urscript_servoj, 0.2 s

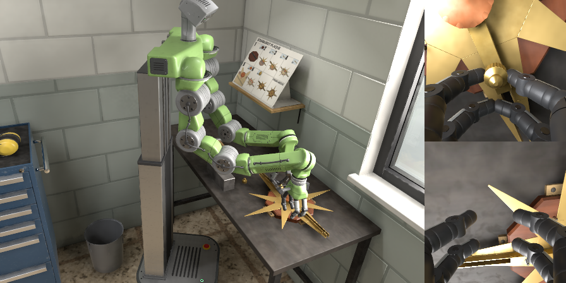R joints 11 -2 52 59 126 140 -1, 520 -285 921, 0 0 -100, -43 90 0, 38, tips 19 -27 146, 18 27 147, -18 27 146, -18 -27 146. L joints -30 20 11 77 128 136 166, 496 -38 876, 0 0 -100, -99 -14 0, 18, tips 18 17 146, 18 -17 146, -18 -5 142, -18 5 142. Torso joints 771. Base. Camera 240 -1457 1864, -5 88 -48, 100 8 5
servoj([0.1941, -0.0325, 0.9057, 1.0285, 2.1974, 2.4455, -0.0154]) # right
rq_move(178) # right
set_thumb([0.019, -0.027, 0.146]) # right
set_index([0.018, 0.027, 0.147]) # right
set_middle([-0.018, 0.027, 0.146]) # right
set_ring([-0.018, -0.027, 0.146]) # right
servoj([-0.5170, 0.3446, 0.1857, 1.3432, 2.2401, 2.3820, 2.9044]) # left
rq_move(219) # left
set_thumb([0.018, 0.017, 0.146]) # left
set_index([0.018, -0.017, 0.146]) # left
set_middle([-0.018, -0.005, 0.142]) # left
set_ring([-0.018, 0.005, 0.142]) # left
set_torso([0.771])
set_base([0.000, 0.000, 0.0000])

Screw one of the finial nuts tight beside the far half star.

servoj([0.1946, -0.0316, 0.9046, 1.0280, 2.1983, 2.4446, -0.0151]) # right
set_index([0.018, 0.027, 0.146]) # right
set_middle([-0.018, 0.027, 0.147]) # right
servoj([-0.5101, 0.3574, 0.2143, 1.2839, 2.2627, 2.3512, 2.4709]) # left
rq_move(249) # left
set_thumb([0.018, -0.009, 0.133]) # left
set_index([0.018, 0.019, 0.126]) # left
set_middle([-0.018, 0.018, 0.128]) # left
set_ring([-0.018, -0.019, 0.127]) # left
set_base([0.000, 0.000, -0.0005])
